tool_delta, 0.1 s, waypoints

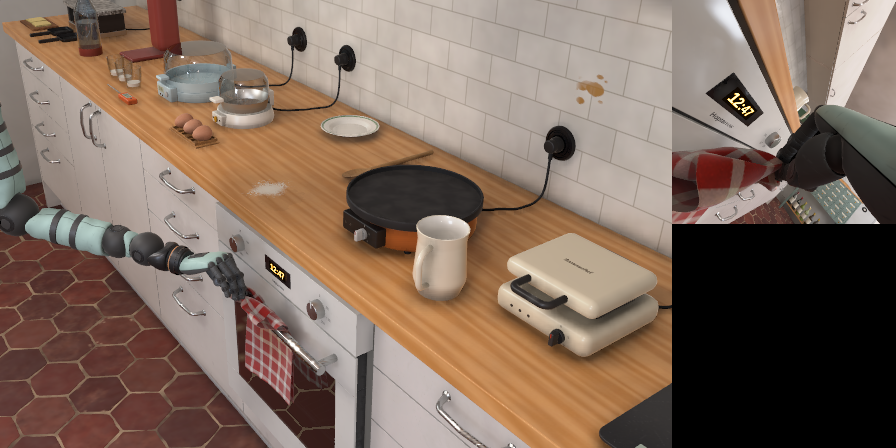R -204 921 1399, 62 67 -41, 69 -71 -11, 0, tips 12 42 124, 21 50 126, 5 53 128, -11 47 122, -28 49 109. Camera 1720, 0 47 88, 100 -1 0

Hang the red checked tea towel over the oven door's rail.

R486460518503497496500t510543474i498475488m500482490r500500500l500500500
